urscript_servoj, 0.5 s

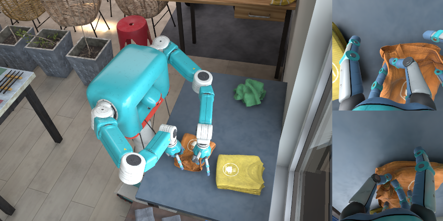R joints 84 53 -94 132 74 -67 47, 323 -151 43, 5 8 -100, 63 77 9, 1, tips 0 3 120, 75 0 122, 0 18 120, -76 0 122. L joints 85 -1 -74 53 -95 77 -61, 453 -130 41, -4 -16 -99, -64 -76 15, 0, tips 0 14 121, 76 0 122, 0 1 123, -83 0 119. Torso joints 412. Base. Camera 839 -873 1369, -40 54 -74, 87 48 -12
servoj([1.4706, 0.9318, -1.6380, 2.3020, 1.2879, -1.1670, 0.8286]) # right
rq_move(253) # right
set_thumb([0.000, 0.003, 0.120]) # right
set_index([0.075, 0.000, 0.122]) # right
set_middle([0.000, 0.018, 0.120]) # right
set_ring([-0.076, 0.000, 0.122]) # right
servoj([1.4911, -0.0174, -1.2868, 0.9260, -1.6556, 1.3370, -1.0640]) # left
rq_move(255) # left
set_thumb([0.000, 0.014, 0.121]) # left
set_index([0.076, 0.000, 0.122]) # left
set_middle([0.000, 0.001, 0.123]) # left
set_ring([-0.083, 0.000, 0.119]) # left
set_torso([0.412])
set_base([0.000, 0.000, 0.0000])

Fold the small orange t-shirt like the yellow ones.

servoj([1.5212, 0.9266, -1.6020, 2.2987, 1.3901, -1.2046, 0.8144]) # right
rq_move(255) # right
set_thumb([0.000, 0.027, 0.098]) # right
set_middle([0.000, -0.018, 0.092]) # right
servoj([1.5256, 0.0211, -1.2800, 1.0005, -1.6479, 1.3768, -1.0147]) # left
set_thumb([0.000, -0.015, 0.100]) # left
set_index([0.075, 0.000, 0.122]) # left
set_middle([0.000, 0.038, 0.079]) # left
set_ring([-0.075, 0.000, 0.122]) # left
